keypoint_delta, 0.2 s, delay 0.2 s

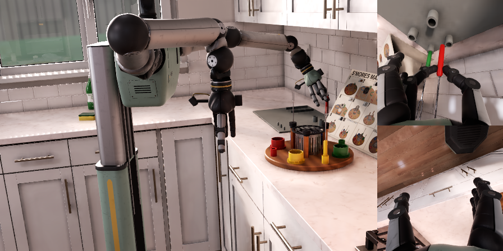R 77 381 1257, 0 100 0, 15 0 99, 126, tips 0 -75 145, 23 74 147, 0 74 147, -23 74 147. L 610 455 2057, 47 83 -31, 52 3 85, 7, tips 0 13 144, 23 -78 145, 0 -12 145, -23 -78 145. Base. Camera 573, -2 26 97, 100 7 0

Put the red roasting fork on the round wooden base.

R499499501t500500500i500500500m500500500r500500500 L421489430494499489501499502t500487494i500499500m500518492r500500500 B500500500
